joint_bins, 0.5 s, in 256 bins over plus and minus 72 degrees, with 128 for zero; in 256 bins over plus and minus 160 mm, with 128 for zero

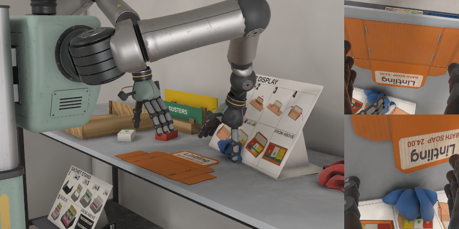R joints 110 32 -126 95 -42 25 69, 575 -101 68, 0 39 -92, 0 92 39, 123, tips 0 -70 148, 23 71 148, 0 71 148, -23 71 148. L joints 125 13 -111 129 -60 10 115, 387 12 134, 13 -6 -99, -1 100 -6, 126, tips 0 76 145, 23 -74 147, 0 -74 147, -23 -74 147. Torso joints 681. Base. Camera -469 -1183 453, 61 77 -19, 79 -62 0

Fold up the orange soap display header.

128 128 128 128 128 128 128 0 128 194 106 128 92 130 128 92 130 128 92 130 128 128 128 128 128 128 128 255 128 128 128 128 128 128 128 128 128 128 128 128 128 128 128 128
